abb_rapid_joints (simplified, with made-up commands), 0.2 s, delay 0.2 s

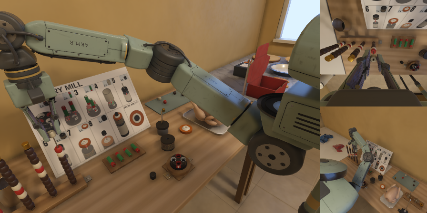R joints -8 116 -82 65 -69 107 -102, 640 406 234, 0 0 -100, 1 -100 0, 18. Torso joints 578. Base. Camera 153 421 510, 67 -55 -50, -65 -75 -5
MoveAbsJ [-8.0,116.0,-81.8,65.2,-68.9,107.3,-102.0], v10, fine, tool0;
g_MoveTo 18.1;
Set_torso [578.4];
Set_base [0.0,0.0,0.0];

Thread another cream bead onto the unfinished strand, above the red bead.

MoveAbsJ [-6.2,113.4,-82.6,70.0,-69.9,104.2,-100.1], v100, fine, tool0;
g_MoveTo 28.2;
Set_base [0.1,0.0,0.0];
